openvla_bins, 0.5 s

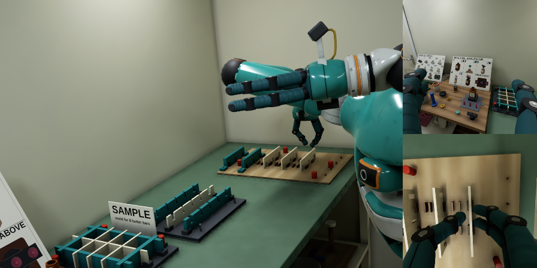R 378 26 1732, 21 89 41, 85 4 -52, 11, tips 0 -15 146, 12 13 146, -12 14 146. L 66 -64 742, -96 12 25, 22 -19 96, 126, tips 0 75 145, 12 -74 147, -12 -74 147. Base. Camera 1394, -11 -96 -25

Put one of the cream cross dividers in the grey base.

131 137 132 128 128 127 22 128 128 128 128 128 128 128 128 128 128 128 128 128 128 128 255 128 128 128 128 128 128 128 128 128 128 128 128
